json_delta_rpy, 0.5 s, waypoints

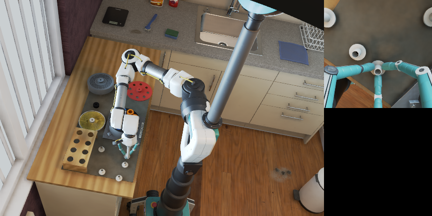R 306 -113 33, 0 0 -100, 0 -100 0, 17, tips 0 -14 199, 13 8 199, -13 7 199. Base. Camera 387 828 1610, -14 -62 -77, -99 5 14

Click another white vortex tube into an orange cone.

{"arm": {"position": {"x": 0.1, "y": 0.0, "z": 0.1}, "grip": 0.00, "thumb": {"thumb_x": 0.0, "thumb_y": 14.2, "thumb_z": -5.1}, "index": {"index_x": -17.5, "index_y": -10.7, "index_z": -7.4}, "middle": {"middle_x": 18.5, "middle_y": -10.6, "middle_z": -7.6}}, "base": {"forward": 0.0, "left": -0.1, "turn_left": 0.0}}
